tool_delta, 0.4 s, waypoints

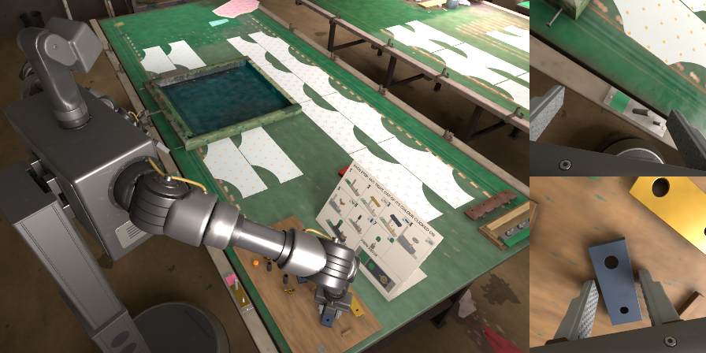R 207 1179 560, 0 100 0, 95 0 -32, 45. L -463 1021 1230, 47 85 24, 71 -20 -67, 110. Base. Camera 1960, 0 70 71, 100 1 0

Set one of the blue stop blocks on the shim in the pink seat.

R500500494500500500455 L500500500 B500500500
